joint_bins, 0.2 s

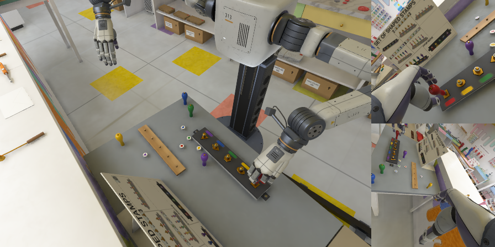R joints -39 117 42 97 129 -55 -32, 540 -319 1113, 0 0 -100, 65 76 0, 96, tips 15 -12 123, 21 106 124, 4 106 125, -13 107 122, -28 104 102. L joints 105 87 -113 114 74 -48 24, 500 406 960, 0 0 -100, -99 16 0, 32, tips 15 -23 124, 24 -71 125, 6 -70 125, -10 -40 66, -21 -39 59. Torso joints 695. Base. Camera 885 500 1638, -42 -48 -77, -71 70 -5

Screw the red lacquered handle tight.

128 128 128 128 128 128 128 255 128 128 128 128 128 128 128 128 128 128 128 128 128 128 128 123 119 132 141 83 94 223 86 128 128 128 128 128 128 128 128 128 128 128 128 128 128 128 128 128 128 128
